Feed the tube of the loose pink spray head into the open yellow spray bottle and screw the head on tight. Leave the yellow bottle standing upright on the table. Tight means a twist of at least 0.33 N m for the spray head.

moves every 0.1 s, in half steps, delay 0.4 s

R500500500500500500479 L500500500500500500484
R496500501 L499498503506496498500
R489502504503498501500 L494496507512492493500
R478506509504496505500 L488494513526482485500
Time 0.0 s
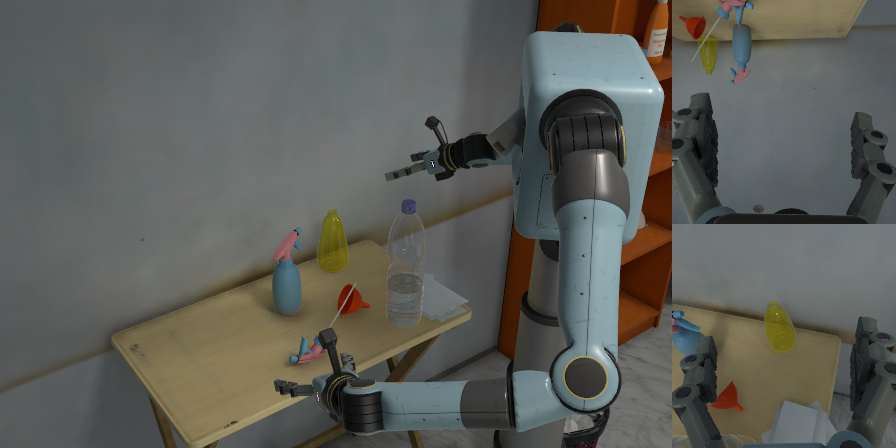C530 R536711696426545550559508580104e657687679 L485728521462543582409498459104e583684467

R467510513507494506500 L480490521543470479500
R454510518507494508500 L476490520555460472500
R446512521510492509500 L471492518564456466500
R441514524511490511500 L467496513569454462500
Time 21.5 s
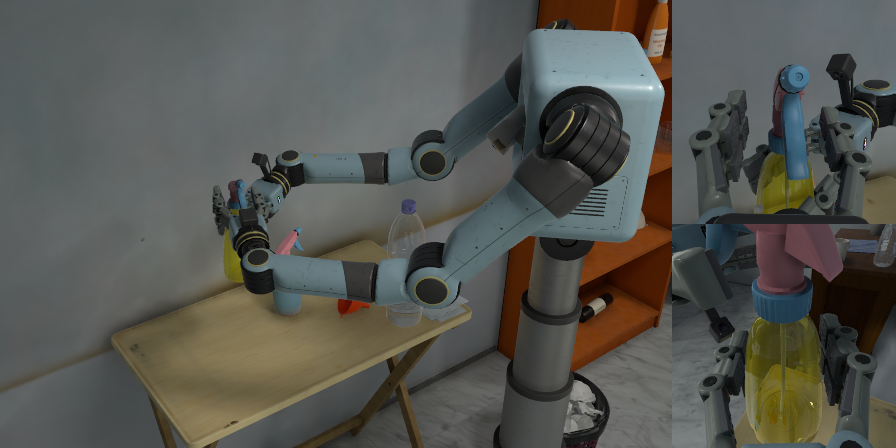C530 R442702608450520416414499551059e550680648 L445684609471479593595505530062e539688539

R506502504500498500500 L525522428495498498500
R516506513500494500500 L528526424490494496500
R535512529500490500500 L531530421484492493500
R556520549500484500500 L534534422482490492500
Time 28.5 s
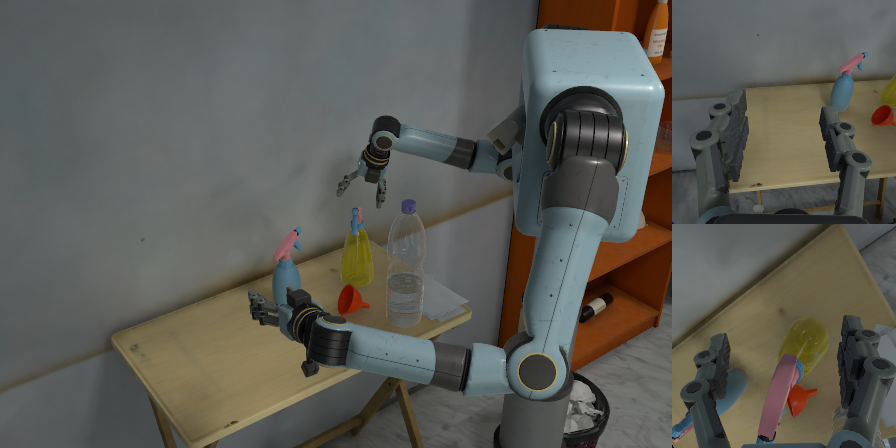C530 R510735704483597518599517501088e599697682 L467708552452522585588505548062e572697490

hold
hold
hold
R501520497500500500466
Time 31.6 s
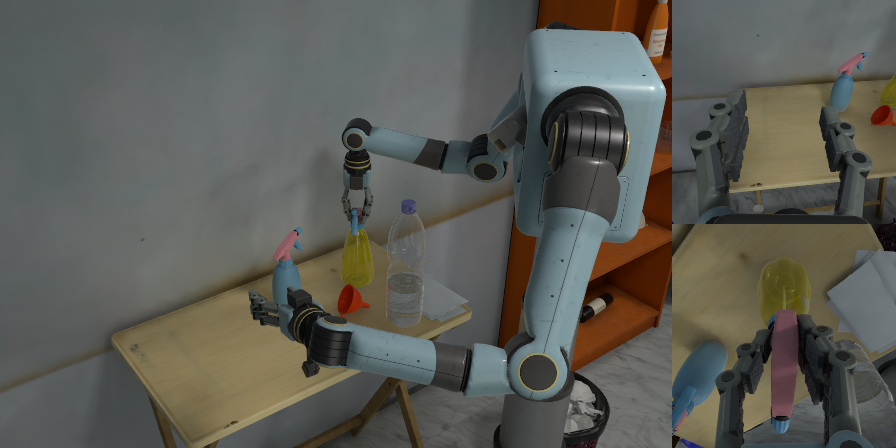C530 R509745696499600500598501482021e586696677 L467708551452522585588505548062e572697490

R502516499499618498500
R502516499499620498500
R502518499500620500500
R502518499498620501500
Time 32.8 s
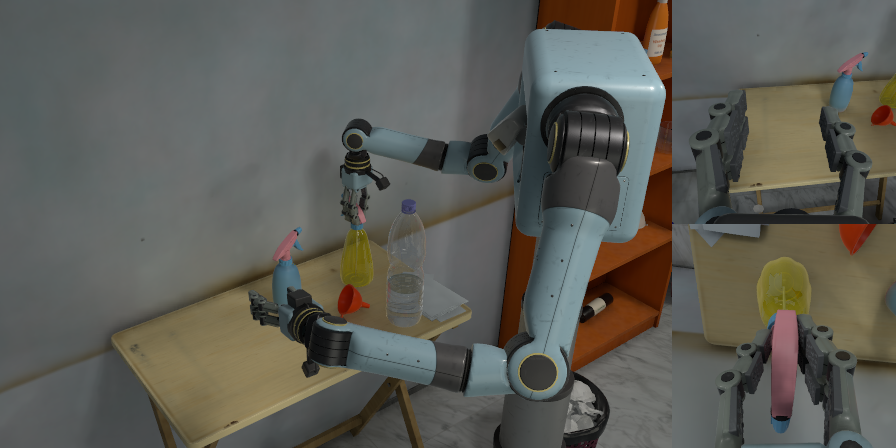C530 R509745697499600501416500446021e586696677 L467708551452522585588505548062e572697490

R502518499498620501500
R500516500498620501500
R500516500498620501500
R500512500500616500500
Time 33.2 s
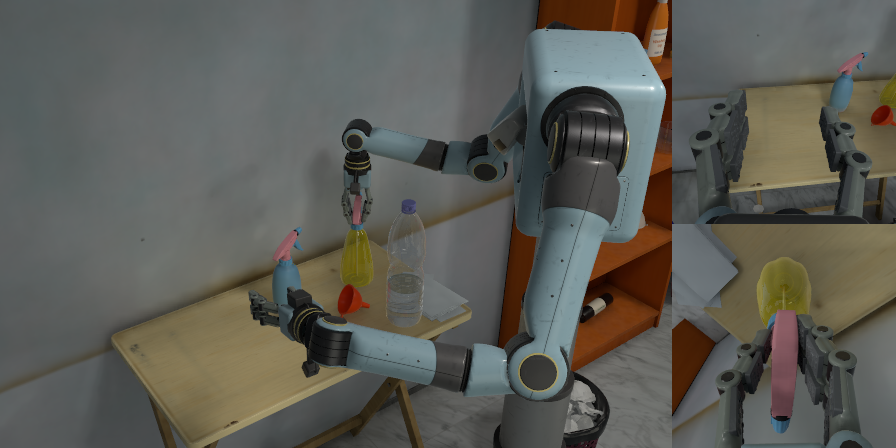C530 R509745697499600501403499524021e586696677 L467708551452522585588505548062e572697490

R502508499500606500500
R502504499500588500500
R502502499500554500500
hold
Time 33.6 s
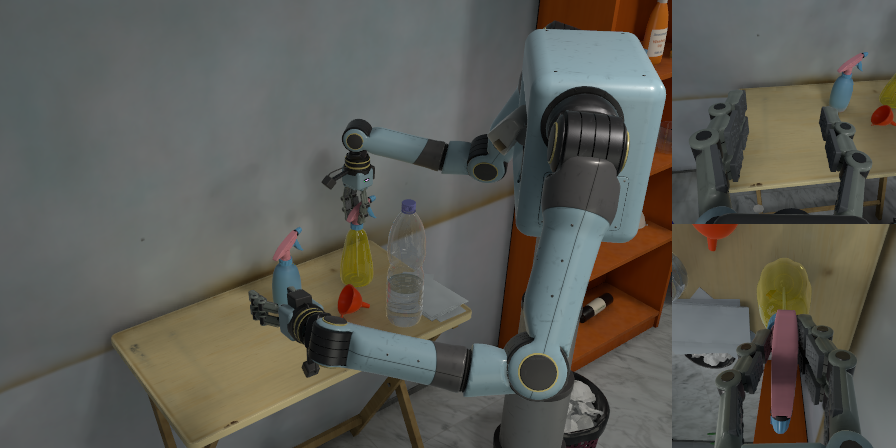C530 R509745697499600500451500587021e586696677 L467708551452522585588505548062e572697490

R502502499499504498500
hold
hold
R502502499499500498533
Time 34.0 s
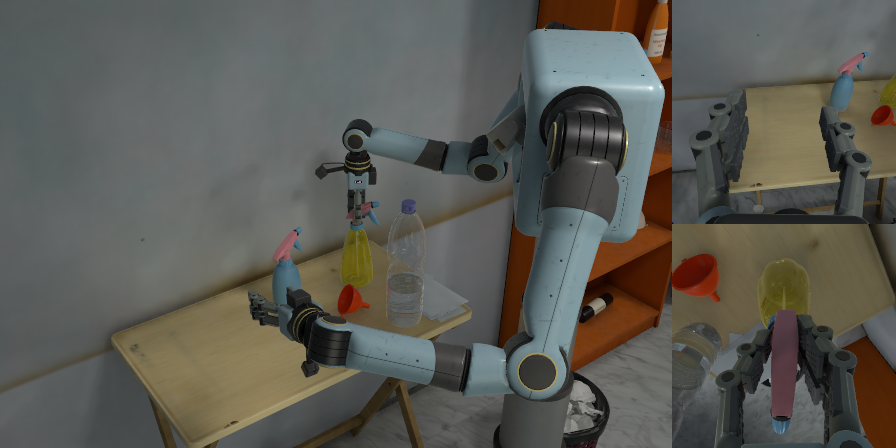C530 R509745696498600500500500600021e587696677 L467708552453522585588505548062e572697490

hold
hold
hold
R500498500
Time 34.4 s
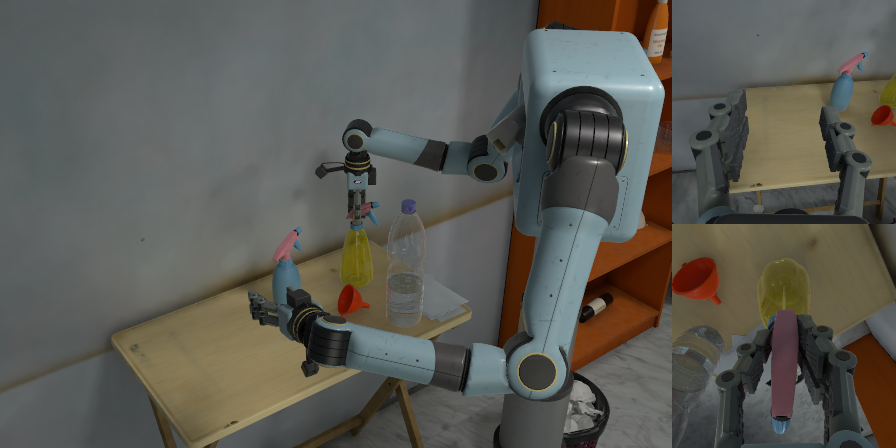C530 R509745696499600500500500600021e587696677 L467708552453522585588505548062e572697490

L500500500
R500484500500498500500
R500458500500494500500
R498434501501490502500
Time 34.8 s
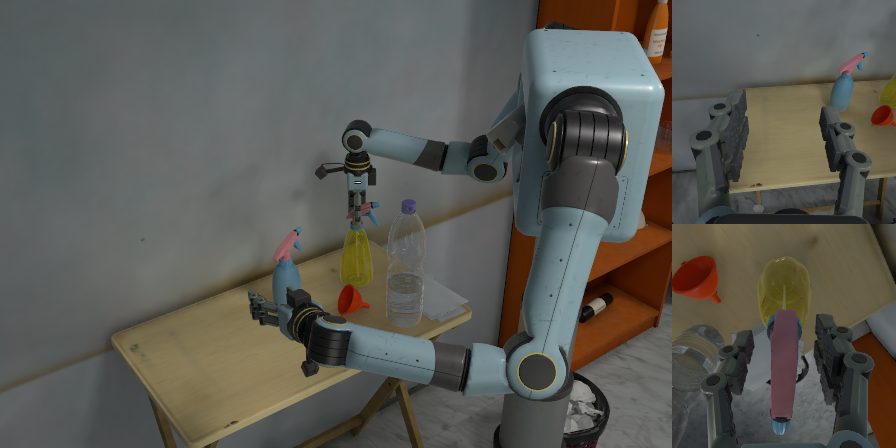C530 R509746696500600500500500600054e587696677 L467708552453522585588505548062e572697490

R501420502500490500500
R500434500500468500500
R500464500500430500500
R500492500499400498500
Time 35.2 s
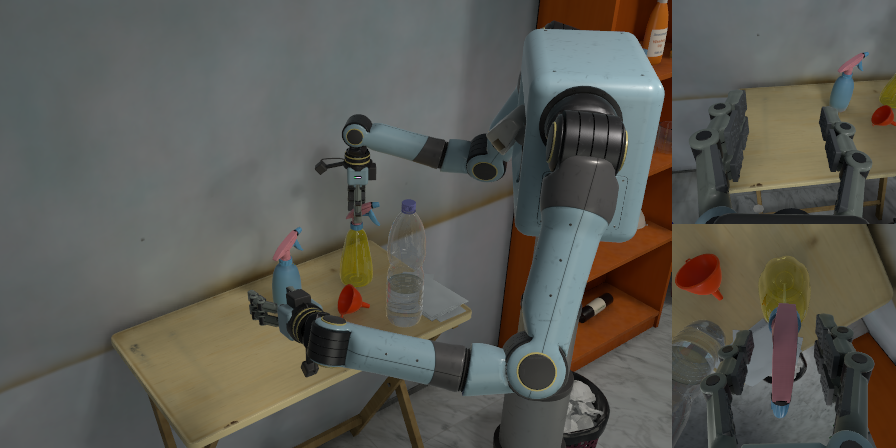C530 R509739696499600500496500600054e586695679 L467708552453522585588505548062e572697490

R500500500499388498500
R500500500498388501500
R500500500498388501500
R500500500500388500500
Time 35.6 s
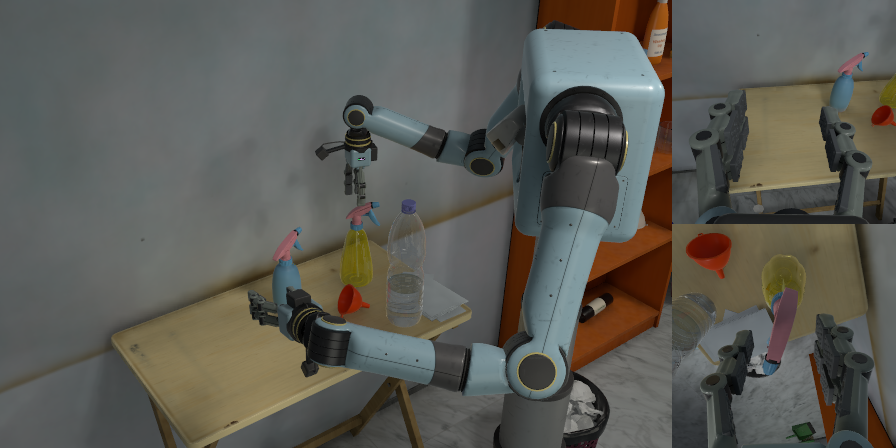C530 R509730696499600500456499590054e585694681 L467708552453522585588505548062e572697490

R500498500500386500500
R502498499500386500500
R502498499501388502500
R502500499501388502500
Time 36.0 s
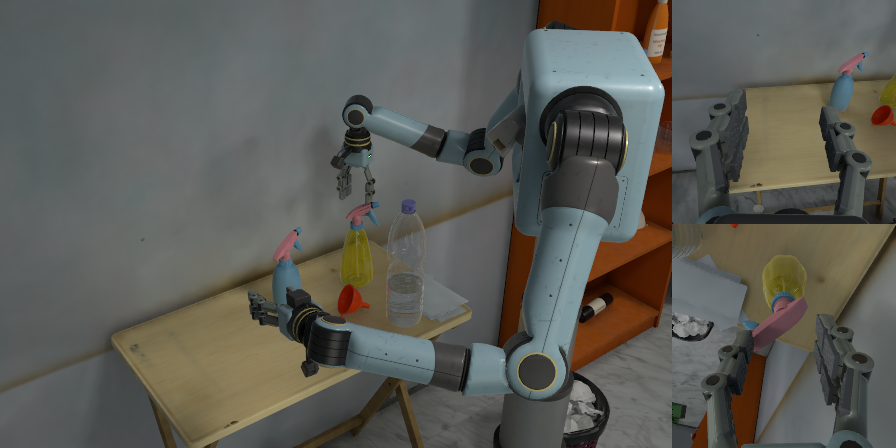C530 R509730697499600500405499533054e585694681 L467708552453522585588505548062e572697491

R500500500500388500500
R500500500500388500500
R500500500500388500500
R501500502500386500500
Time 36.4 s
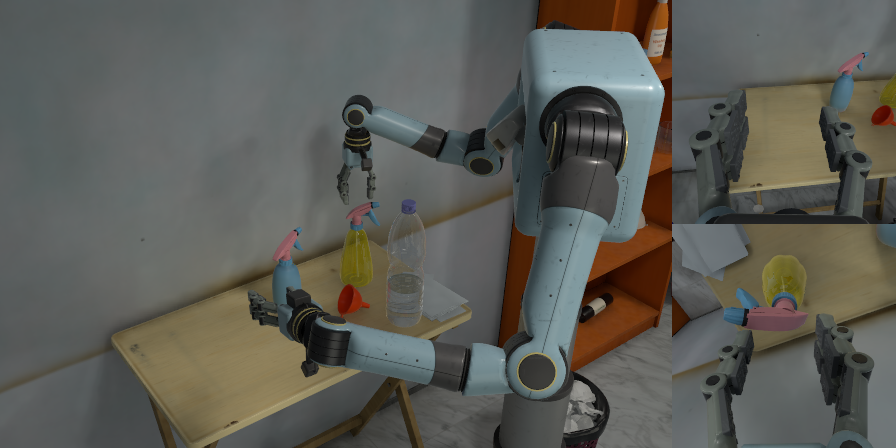C530 R509730696499600500410499456054e585694681 L467708552453522585588505548062e572697491

R500500500500386500500
R500498500500388500500
R500498500501388502500
R500498500501388502500
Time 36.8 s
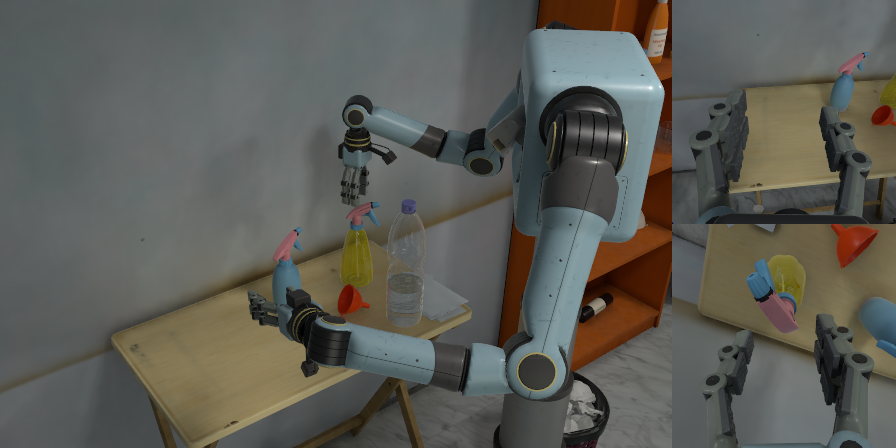C530 R509730697499600500468500405054e585694681 L467708552453522585588505548062e572697491

R502500499500388500500
R502500499500388500500
R500500500500386500500
R500500500500386500500
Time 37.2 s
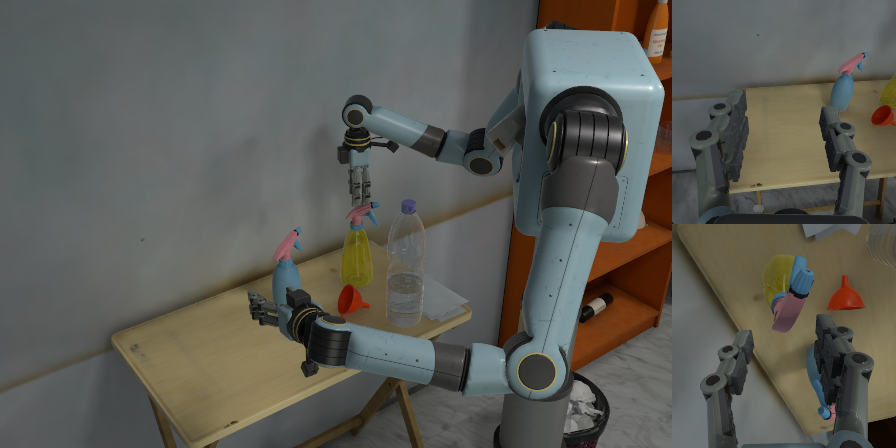C530 R509730697499600500553501415054e585694681 L467708552453522585588505548062e572697491

R500500500500388500500
R500500500501388502500
R500498500499388503500
R502498499500388500500
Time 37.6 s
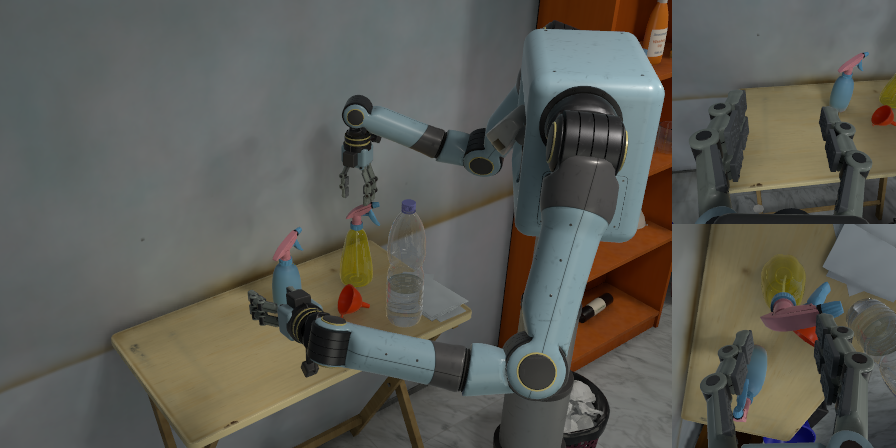C530 R509730697500600500598500479054e585694681 L467708552453522585588505548062e572697491

R502498499500388500500
R500500500500394500500
R500500500500406500500
R500500500500434500500
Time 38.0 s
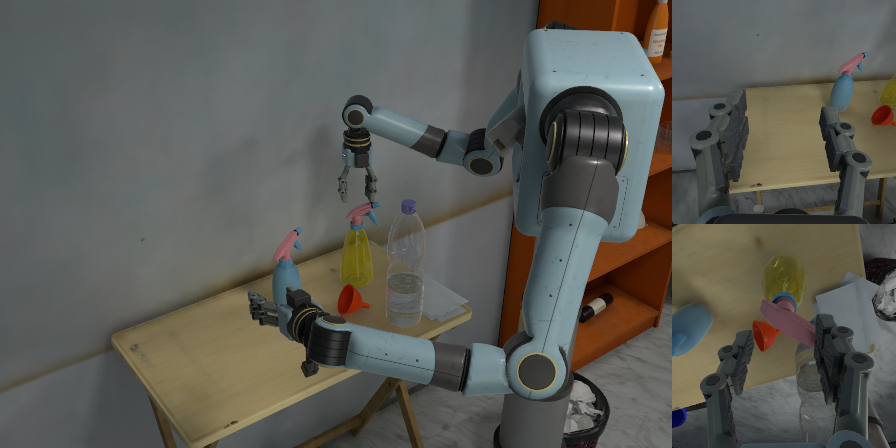C530 R509730697499600500589501545054e585694681 L467708552453522585588505548062e572697491

R500498500500466500500
R500498500
hold
R502500499
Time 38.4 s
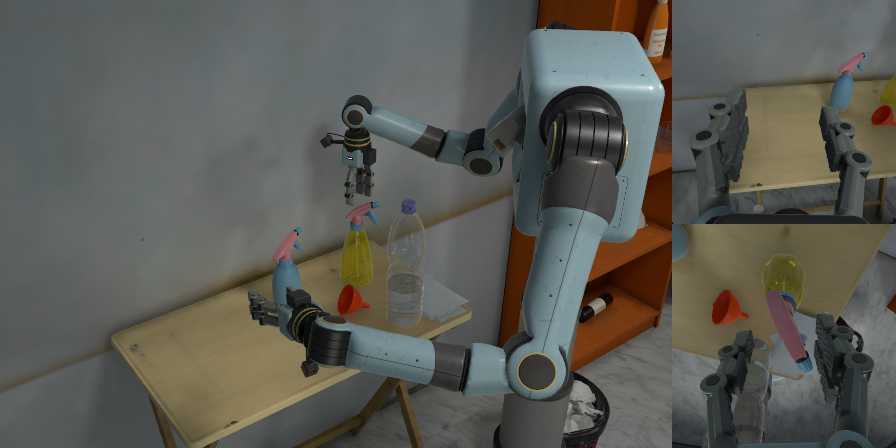C530 R509730696500600500544500590054e585694681 L467708552453522585588505548062e572697491

hold
hold
hold
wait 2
R502520499
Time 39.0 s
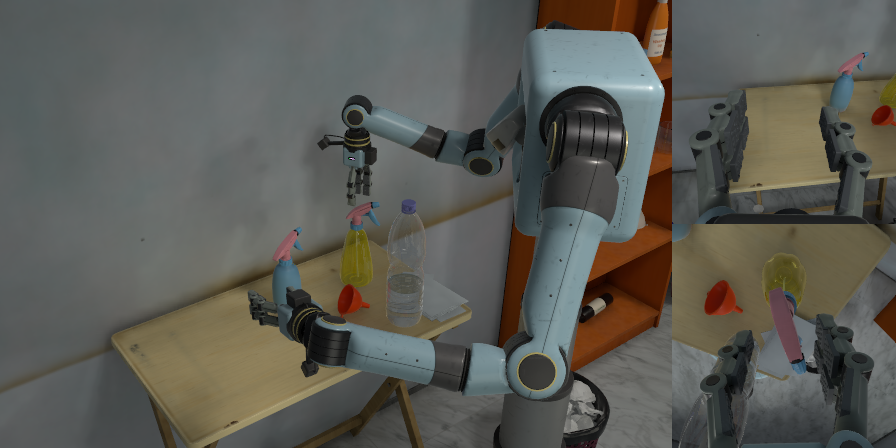C530 R509730696500600500541500591054e585694681 L467708552453522585588505548062e572697491

R501540497
R501560497
R499564498501500502500
R501554497
R502536499
R501516502
hold
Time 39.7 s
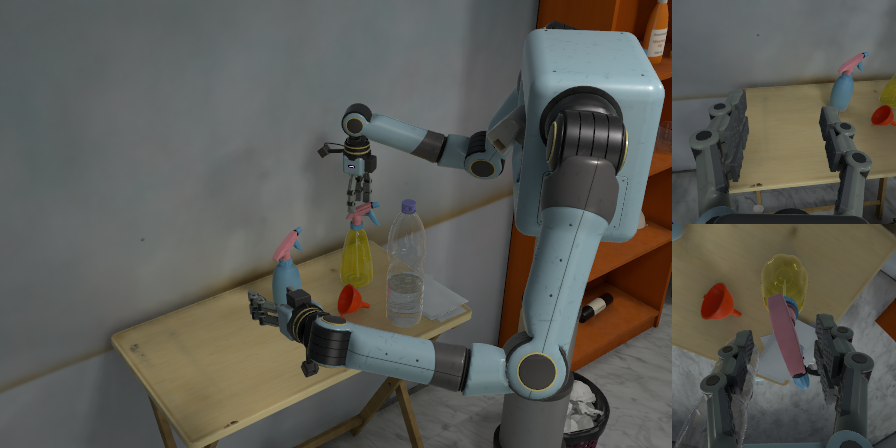C530 R509739696500600500541500591054e586696678 L467708552453522585588505548062e572697490

hold
hold
hold
R502500499500500500460
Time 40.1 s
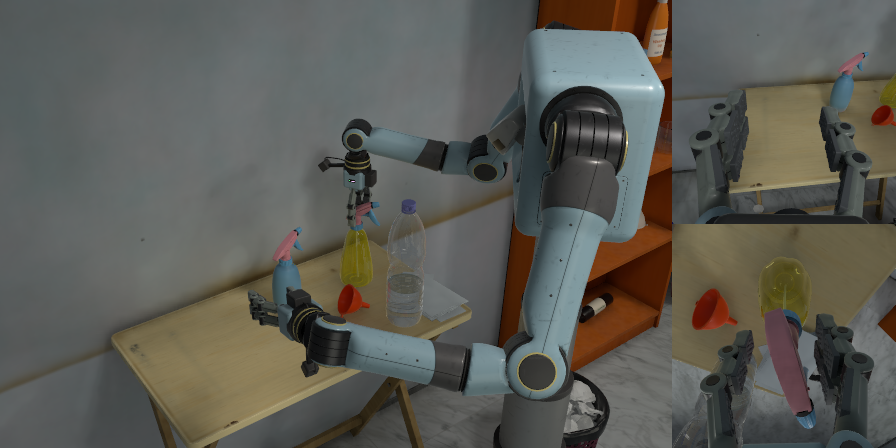C530 R509745696499600500540500591054e587696677 L467708552453522585588505548062e572697490

R502500499500500500460
R500500500500500500460
R500498500500500500460
hold
hold
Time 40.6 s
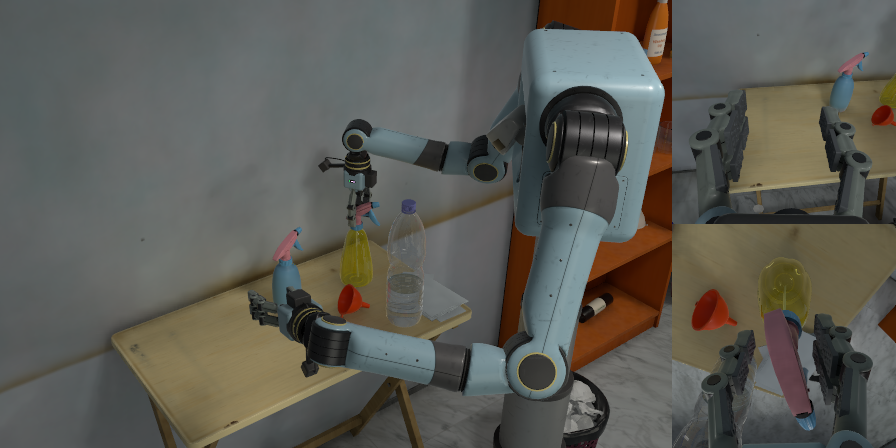C530 R509745696499600500540500591041e587696677 L467708552453522585588505548062e572697491

hold
hold
R500500500
R500508500
